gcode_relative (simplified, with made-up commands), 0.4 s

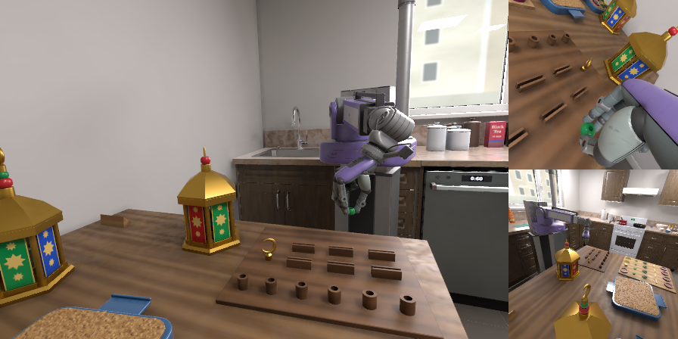R 567 179 960, -1 0 -100, 61 -79 -1, 12, tips 16 33 122, 24 61 122, 6 59 123, -8 28 66, -16 31 57. Base. Camera 1231 412 1200, -76 -62 -19, -62 78 -6

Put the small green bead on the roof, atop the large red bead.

G91 G1 X51.0 Y-66.6 Z49.4 A0.1 B-0.3 C7.6 S0.0
M100 (ring) 0.1 0.9 -0.8
